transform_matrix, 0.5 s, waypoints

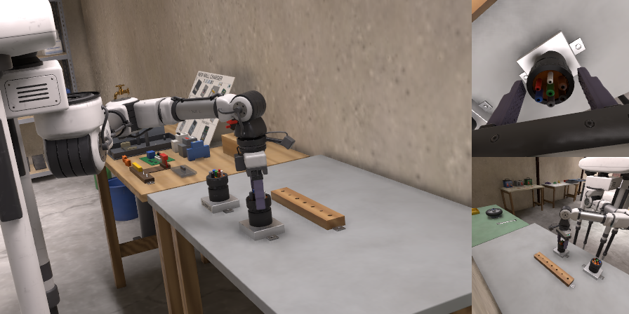R 635 72 943, 0 0 -100, -23 -97 0, 72. Base. Camera 212 -1230 1408, 27 93 -25, 95 -31 -11
matrix: 0.973 -0.230 0.005 0.635 -0.230 -0.973 0.000 0.072 0.005 -0.001 -1.000 0.943; gripper: 0.072
base: 0.000 0.000 0.000

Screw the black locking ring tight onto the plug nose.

matrix: 0.970 -0.234 0.060 0.631 -0.235 -0.972 0.011 0.072 0.055 -0.024 -0.998 1.011; gripper: 0.080
